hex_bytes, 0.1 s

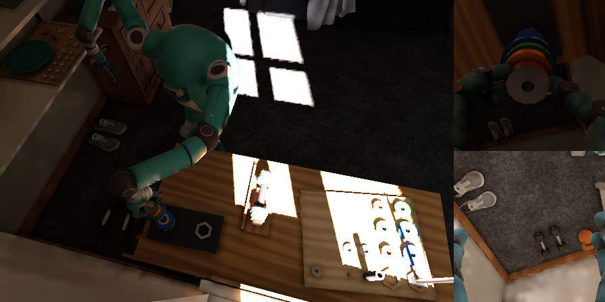R -689 991 1034, -1 100 1, 82 1 -57, 126, tips 0 -75 146, 12 74 147, -12 74 147. L -315 904 265, 2 100 0, -58 1 -82, 35, tips 0 26 146, 12 -25 146, -12 -27 146. Base. Camera 1181, -4 88 48, 100 4 0

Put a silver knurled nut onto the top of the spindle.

8008008008008008000008008008008008008008008008007FF7FE7FB7FE7FF784D548008348078007D98078007CC807800800800
